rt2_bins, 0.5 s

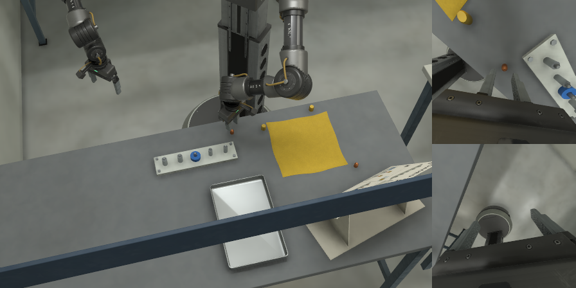R 504 -275 172, 0 0 -100, 0 -100 0, 110. L 351 207 60, 0 0 -100, 98 -18 0, 34. Base. Camera 1358 783 1690, -46 -30 -84, -51 86 -3

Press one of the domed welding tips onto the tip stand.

0 128 128 128 128 128 128 0 129 128 100 128 128 128 177 128 128 128
